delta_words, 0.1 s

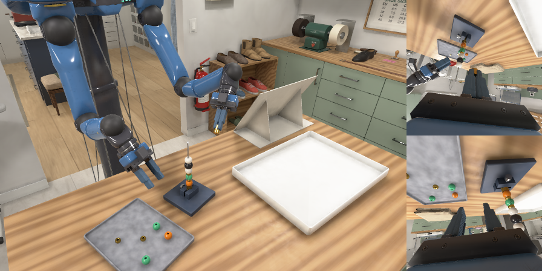R -160 595 691, 59 73 -33, 49 0 87, 42. L 54 488 862, -26 67 -69, 94 0 -35, 5. Base. Camera 730, 0 52 85, 100 0 0

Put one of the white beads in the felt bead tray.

R right 29 up 23 away 39 tipaway 0 L right 0 close 5 B500500500
